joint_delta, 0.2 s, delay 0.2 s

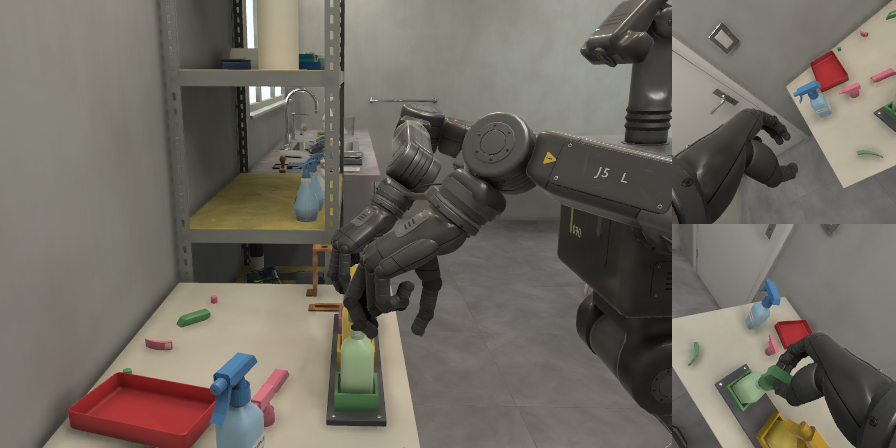R joints 105 17 -99 104 66 -67 70, 466 56 218, 1 0 -100, 91 42 1, 13, tips 15 32 124, 23 59 125, 6 60 125, -10 42 56, -22 42 51. L joints 139 77 -121 121 81 -71 45, 430 337 291, 0 0 -100, -100 0 0, 37, tips 14 -21 124, 23 -72 125, 7 -73 126, -10 -40 66, -21 -39 60. Torso joints 298. Base. Camera 484 918 564, 2 -96 -26, -100 -2 0

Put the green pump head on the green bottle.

R488501493503482509501487t502515495i499493498m499494498r500500500l501499501 Lt500500500i500500500m500501500r500500500l500500500 B500500500
